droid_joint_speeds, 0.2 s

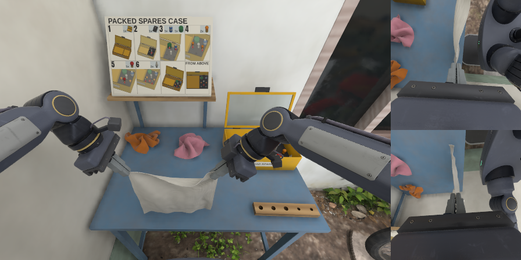R joints -18 -1 3 113 16 63 103, 327 -55 287, 1 58 -81, -100 0 -1, 2. L joints -13 -7 -8 105 2 82 -86, 328 200 301, 0 -39 -92, -100 0 -1, 1. Torso joints 475. Base. Head 0 41. Camera 54 0 697, 75 0 -66, 0 -100 0

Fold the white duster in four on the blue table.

[0.07, 0.22, -0.06, -0.03, 0.03, -0.15, -0.19, 1.00, 0.05, 0.21, -0.07, -0.01, 0.03, -0.19, -0.14, 1.00, 0.000, 0.000, 0.000, 0.00, 0.00, 0.00]
